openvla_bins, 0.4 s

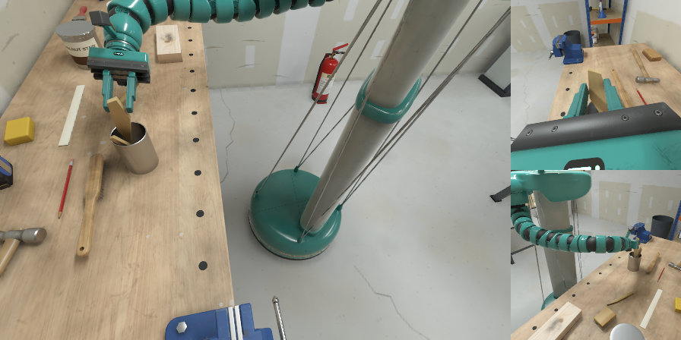R -280 -133 491, 10 95 -28, -96 2 -28, 29. Camera 1406, 6 -59 -80

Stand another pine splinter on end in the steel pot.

121 147 161 128 128 128 62
